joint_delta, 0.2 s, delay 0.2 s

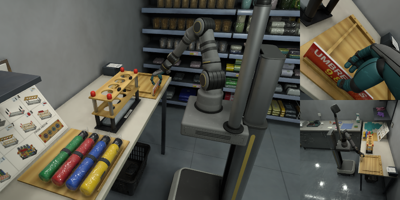R joints 60 24 17 118 60 22 -99, 417 -240 917, 0 0 -100, 100 -1 0, 25, tips 12 20 105, 18 58 105, 3 58 105. Torso joints 579. Base. Camera 75 965 1524, 27 -82 -51, -95 -30 -2

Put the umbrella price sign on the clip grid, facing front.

R514522516501527482462496t500504500i500497500m500497500
